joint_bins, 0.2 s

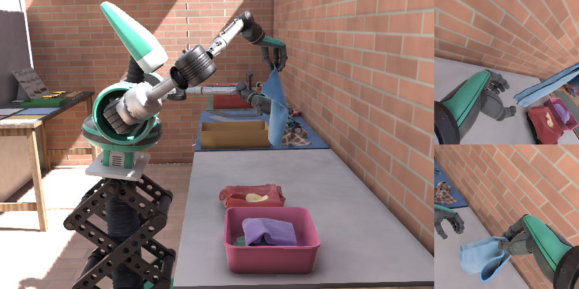R joints 131 22 -87 82 88 -68 40, 565 45 448, 22 11 -97, 86 44 25, 0, tips 20 36 126, 22 53 127, 5 50 125, -13 47 122, -27 49 109. L joints 76 74 -67 100 134 -37 26, 558 197 247, -7 -92 -38, -99 3 10, 45, tips 15 -17 124, 21 -77 125, 4 -77 126, -13 -77 122, -28 -79 109. Torso joints 222. Base. Camera 348 -1544 600, 0 96 -27, 100 0 -2

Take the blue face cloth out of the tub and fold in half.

128 128 128 128 128 128 128 0 128 128 128 128 128 128 128 128 128 128 128 128 128 128 128 128 128 128 128 128 128 128 119 128 128 128 128 128 128 128 128 128 128 128 128 128 128 128 128 128 128 128
